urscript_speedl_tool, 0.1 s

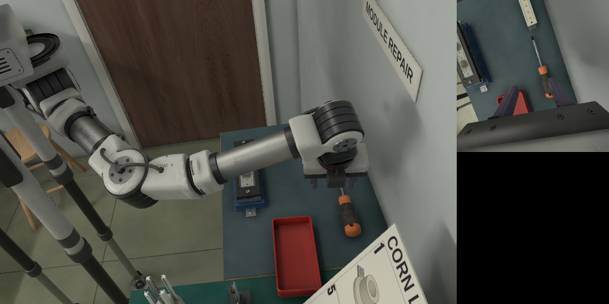R 112 640 528, 4 95 30, 100 -1 -9, 61. Camera 759, -11 70 71, 99 16 0

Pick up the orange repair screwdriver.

speedl(in_tool([-0.073, 0.075, 0.064, 0.13, -0.04, -0.22]), a=5)
rq_move(114)
